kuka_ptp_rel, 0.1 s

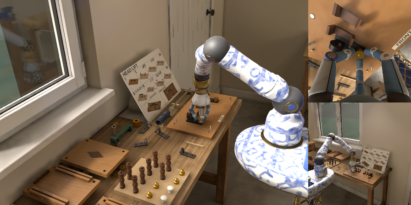R joints -23 50 -55 114 58 48 115, 456 -139 45, 0 0 -100, -100 2 0, 24, tips 0 -21 147, 18 11 146, -15 9 146. Torso joints 519. Base. Camera -14 1174 893, 43 -77 -47, -88 -46 -5

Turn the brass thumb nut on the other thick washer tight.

PTP_REL {A1 1.65, A2 -1.36, A3 2.47, A4 -0.07, A5 -2.33, A6 -1.69, A7 -10.69}
GRIP(27.0)
